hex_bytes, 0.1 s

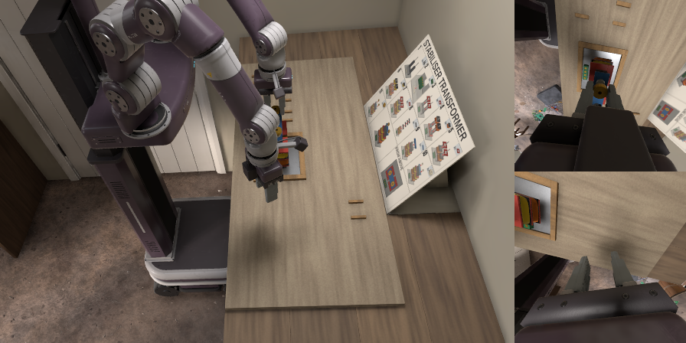R -50 837 608, -1 100 0, 45 1 -90, 40. L -21 823 870, 0 100 0, 100 0 -2, 27. Base. Camera 1007, -7 78 62, 100 9 0

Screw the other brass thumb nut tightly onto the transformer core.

8008008008008008009338007FB822800800800FFF800800800
